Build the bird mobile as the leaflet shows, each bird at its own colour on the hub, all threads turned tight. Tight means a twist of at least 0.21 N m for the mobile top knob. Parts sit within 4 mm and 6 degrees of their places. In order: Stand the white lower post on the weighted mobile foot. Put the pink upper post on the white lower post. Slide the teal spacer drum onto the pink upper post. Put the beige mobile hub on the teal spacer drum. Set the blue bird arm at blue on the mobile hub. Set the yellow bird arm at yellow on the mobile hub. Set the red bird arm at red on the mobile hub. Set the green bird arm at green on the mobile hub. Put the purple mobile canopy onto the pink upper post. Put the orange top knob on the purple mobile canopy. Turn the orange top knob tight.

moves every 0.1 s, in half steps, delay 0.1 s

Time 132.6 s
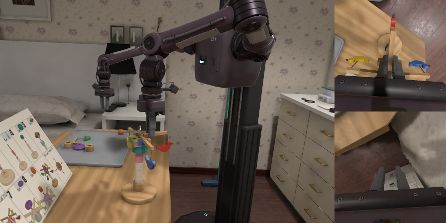C515 R406607654500600500406500534023e475509654 L486579463500600499546500411011e551479442

hold
hold
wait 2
R503512499 L504484502505480503503
R504530500 L504468506512454504500
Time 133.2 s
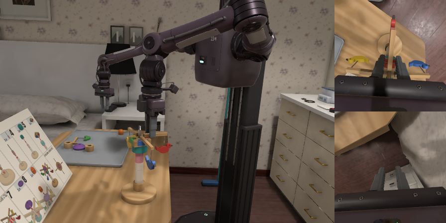C515 R406607654500600500406500534023e475509654 L486578463499600500548500412023e551479442

R505540498 L504464509518430505500
R504542497 L504468515523414503500
R503540499 L504472518528406498500e534520481
R504534500 L505472521530406495500e533520483
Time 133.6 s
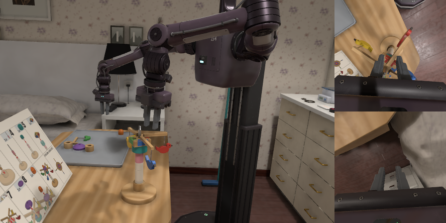C515 R406616654501600500406501534023e474513651 L486571466493599513587512452026e559482438

R504518500 L504474524531406491500e530522486
L505474525533408488500e531522487
L505474525535410484500e531524487
L505474525537410480500e528526489
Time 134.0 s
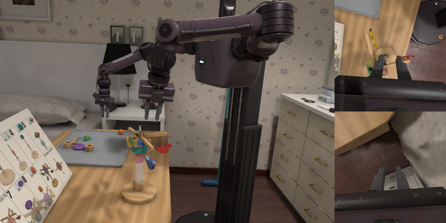C515 R406620654501600500406501534023e473516649 L486565471485595529597508524026e568486435

L505474525539412475500e527522491
L505474525540414473500e525522495
R503498499 L506476528540416469500e526522493
L507476526544418466500e527522496
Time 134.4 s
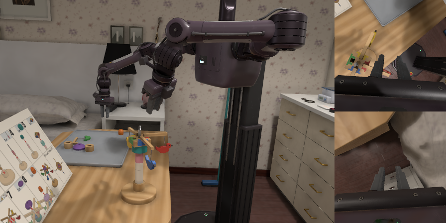C515 R406620654500600500406500534023e473516649 L486560476479588542567482572026e575492432

L507474526546420463500
L505474525547422459500
L506476528548426454500
L505476525547434456500
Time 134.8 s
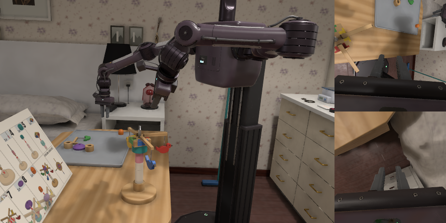C515 R406620654500600500406500534023e473516649 L487554483471577557497440580026e582497431

L504484515530460472500
L504494504512486490500
hold
hold
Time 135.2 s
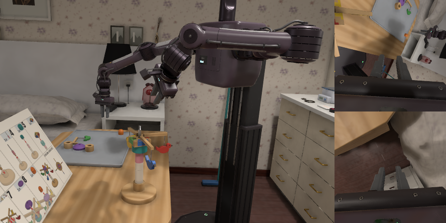C515 R406620654500600500406500534023e473516649 L487552486469571563468429563026e585499431

L503500499 B500500501
B500500509
B500500523
B500501539
B501501552
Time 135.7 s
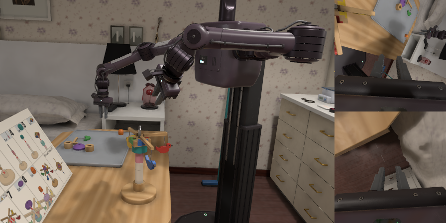C515 R403620649500600500405501531023e470516646 L490552484467571562466429562026e590499432

B501501562
B501501567
B501501567
B501501563
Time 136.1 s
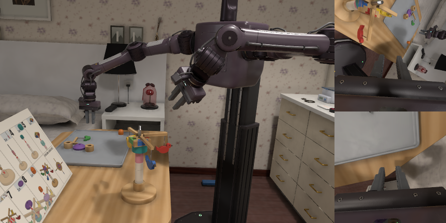C515 R391620615500600500401500513023e457516625 L506552468456571556456429555026e613499436

B500501556
B500501544
B500501529
B500500512
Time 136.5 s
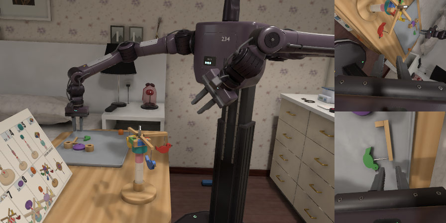C515 R385620583500600500400500496023e448516604 L523552458447571547447429547026e635499444

hold
hold
hold
hold
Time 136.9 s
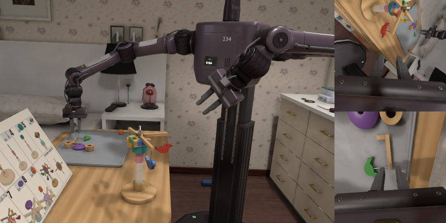C515 R385620580500600500400500494023e447516601 L525552457446571546446429546026e637499446

hold
hold
hold
hold
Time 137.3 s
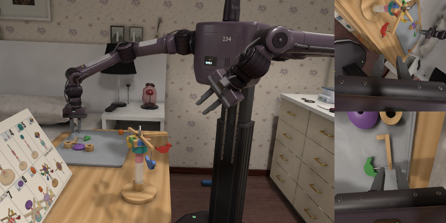C515 R385620579500600500400500494023e447516601 L525552457446571546446429546026e637499446

hold
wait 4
R505518494
R506536487
R505538489
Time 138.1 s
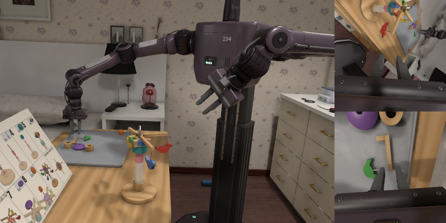C515 R385623579501600500400501494023e447517600 L526552457446571546446429546026e637499446

R502530496
R504516502499498502500
R504502502
hold
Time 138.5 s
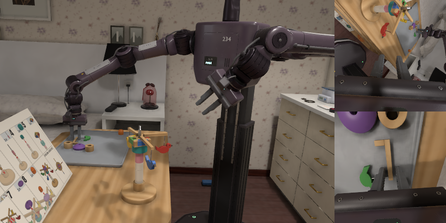C515 R385629578500600500400500493023e448521595 L525552457446571546446429546026e637499446

R504496500500500500477
hold
R503498499
hold
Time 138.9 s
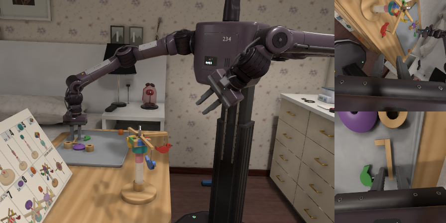C515 R385629578500600500400500493023e448521596 L525552457446571546446429546026e637499446

hold
hold
hold
hold
R514472489498492499500 L490492502
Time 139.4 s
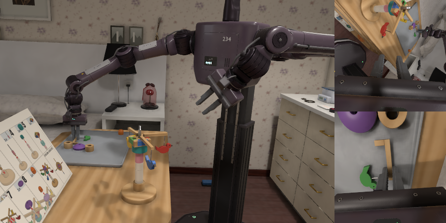C515 R385629578500600500400500493009e448521595 L525552457446571546446429546026e637499446

R527448473496482496500 L475482505
R543438454492470494500 L464476509
R556442437491462491500 L458474508
R562444430489460490500 L453472508
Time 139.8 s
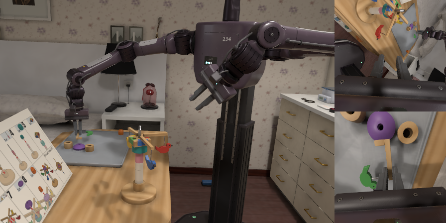C515 R390620572503600497402502480009e448515603 L520549458446571546446429546026e633499444

R564446427488458492500 L452470507
R565448428487458494500 L456472507499498502500
R566448426486458493500 L460474509
R565448428486460493500 L465476507
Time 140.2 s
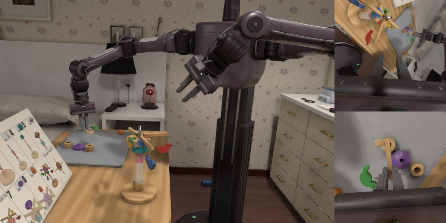C515 R405608554511599490416504447009e448510607 L508542460446571546446429545026e623497441

R565448425483460494500e493482487 L470478505
R566452426483458494500e493484483 L475484505
R565450425482460495500 L482488504
R565452425481460497500 L492492503
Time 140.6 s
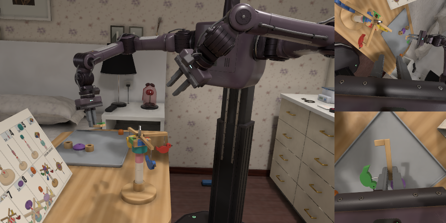C515 R418598540519597484434501425009e448507607 L502539461446571546446429546026e615495440

R565452428481460497500
R566450426481460497500
R566450426480462499500
R565452425479462501500
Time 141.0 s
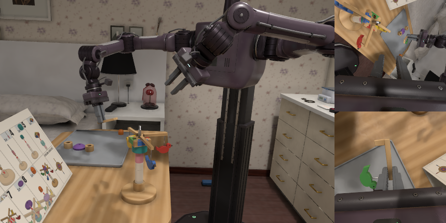C515 R433586522528593477463488408009e447505604 L500538461446571545446429545026e614495440

R565452425478462500500
R565452425477462502500
R565452428477462502500
R565452428475464501500e494492459
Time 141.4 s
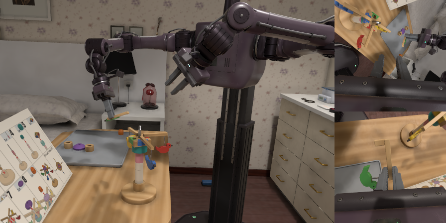C515 R447576505535589471491472404009e445505597 L500538461446571545446429545026e614495440

R565452428474464503500e495490457
R564452427473464504500e498490454
R565452425473466504500
R565452425473466504500
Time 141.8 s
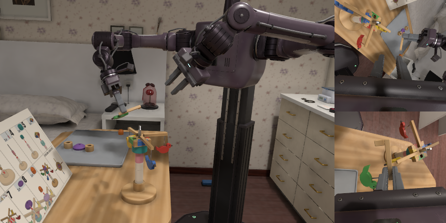C515 R461566489542583465517454413009e445503589 L500538461446571545446429545026e614495440

R564452427473466504500
R564454427470468505500
R565454429470468505500
R560456434472472506500
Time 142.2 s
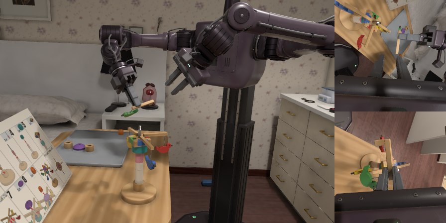C515 R474557474548578460537440429009e445502578 L500538461446571546446429545026e614495440

R553460439474476507500
R545466451479480505500
R531474464485484504500
R518486482490492502500
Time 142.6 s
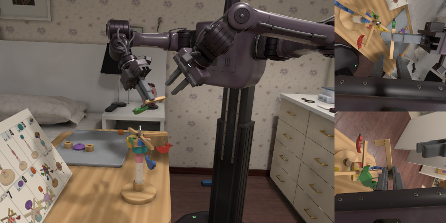C515 R486548460554572456553431451009e447501568 L500538461446571546446429545026e614495440

hold
hold
R500498504
hold
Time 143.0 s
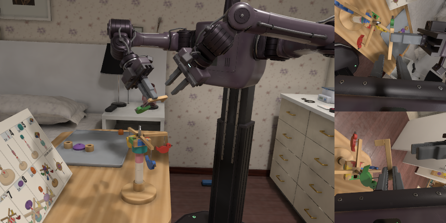C515 R488547458555571455554429454009e447500566 L500538461446571546446429545026e614495440

hold
R501500503
R498500504
hold
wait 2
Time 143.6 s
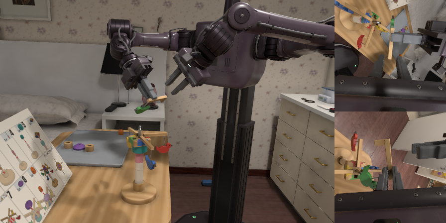C515 R487547458555571455554429454009e447500566 L500538461446571546446429545026e614495440

L489512512
L478528522
R501498503 L474534525
L475532523
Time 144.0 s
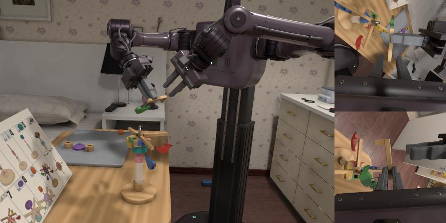C515 R488547458554571455554429454009e447500566 L498541463446570546446429545026e612496439

L481526520e474504503
L488518514498500499474
L495508511
hold
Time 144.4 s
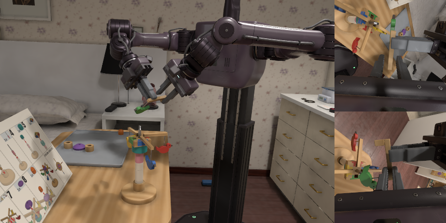C515 R487547459555571455554429454009e447500566 L493547466446571545446430546026e607497439

hold
hold
L502500501
hold
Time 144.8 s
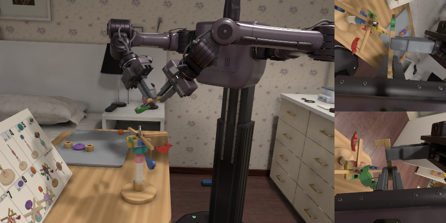C515 R487547458555571455554429454009e447500566 L493547467446571545446430546009e607497439

hold
hold
R503498504500500500514
hold
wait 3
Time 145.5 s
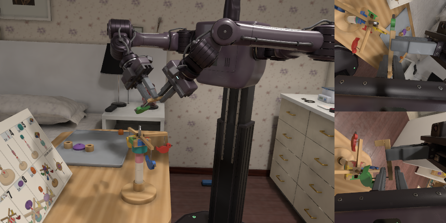C515 R488547459554571455554429454023e447500566 L493548467446571545446430546009e607498439

hold
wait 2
R483476516
R463458533502500501540e495470522
R445478551508506502540
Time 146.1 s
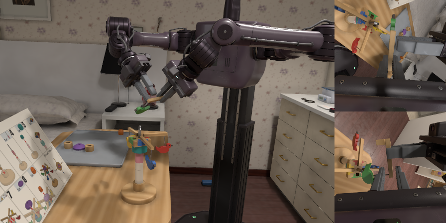C515 R485544460554571455554429454023e447500567 L493548467446571545446430546009e607498439

R434512565518512505540
R427534569521514506540 L500498500495500493500
R427546564521514506540 L498502495487502487500
R429554565523516507527 L499502493483504485500
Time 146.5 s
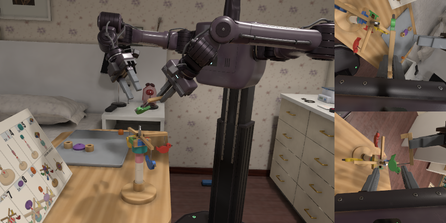C515 R470547474548578460552438441054e445496576 L493547466449574543443433548009e606497439

R429556565523516507500 L499502493483504485500
R432556564521516508500 L502500492481502484500
R435556563521518508500 L501500494481502484500
R433556562520518510500e500490513 L503500495483504485500
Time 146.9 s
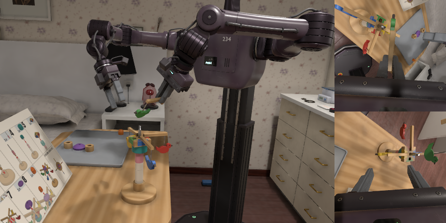C515 R455558486540585467547450428074e445497582 L492548465458584535438445556009e597491440

R432558564520518510500e500486509 L502500492483504485500e456466516
R431556562520518510500e498500504 L502500492483504485500
R433558562519520512500e500506504 L502500492484504483500
R435560563519520512500 L502502492484504483500
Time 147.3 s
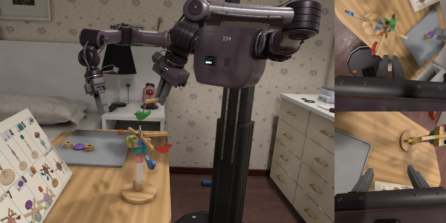C515 R438573501529593476538466414074e445496586 L492548463471593524434463565009e588483443

R434556561517520511500 L504498493484504483500e454462529
R435554559516518513500 L504496493483504485500e454450533
R435558562516520513500 L504500493483504485500e454454537
R435558562516520513500 L502500492486502484500e452460543
